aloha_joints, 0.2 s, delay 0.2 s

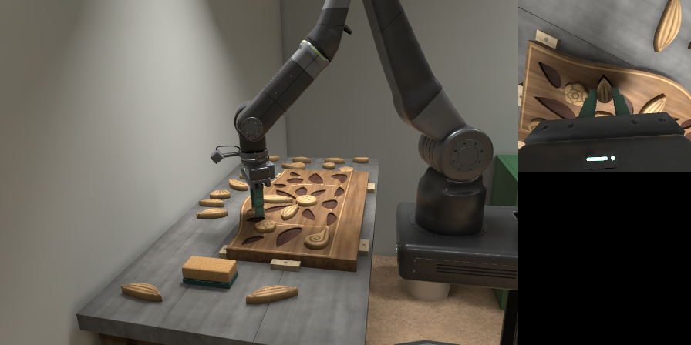R joints -18 37 97 0 46 -11, 501 76 856, 0 0 -100, 50 -87 0, 29. Torso joints 412. Base. Camera 213 954 1259, 29 -90 -32, -96 -28 -7
[-0.318, 0.643, 1.699, -0.005, 0.800, -0.200, 0.26, 0.412, 0.000, 0.000, 0.000]

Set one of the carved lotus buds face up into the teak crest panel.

[-0.315, 0.671, 1.709, 0.001, 0.758, -0.200, 0.17, 0.412, 0.000, 0.000, 0.000]
